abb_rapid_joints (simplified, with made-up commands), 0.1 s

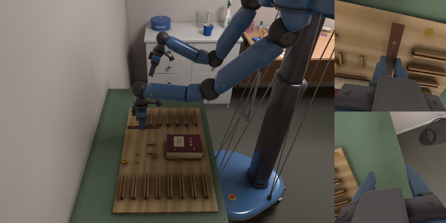R joints 8 18 98 0 -98 0, 593 -288 163, 31 -4 -95, -14 -99 0, 70. L joints -10 36 55 0 -91 10, 633 120 74, 0 0 -100, 0 -100 0, 21. Torso joints 739. Base. Camera 525 1143 973, -1 -79 -62, -100 2 0
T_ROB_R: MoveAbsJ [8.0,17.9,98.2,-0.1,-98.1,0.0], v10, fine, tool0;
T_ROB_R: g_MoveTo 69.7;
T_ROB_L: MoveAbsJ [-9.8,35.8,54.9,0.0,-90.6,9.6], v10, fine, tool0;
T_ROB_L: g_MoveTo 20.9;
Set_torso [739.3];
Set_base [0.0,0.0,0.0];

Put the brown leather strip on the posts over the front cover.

T_ROB_R: MoveAbsJ [8.0,18.0,98.2,-0.1,-98.2,0.0], v10, fine, tool0;
T_ROB_L: MoveAbsJ [-9.6,35.1,56.5,0.0,-91.4,9.3], v80, fine, tool0;
T_ROB_L: g_MoveTo 0.3;
Set_base [0.0,-0.1,0.0];
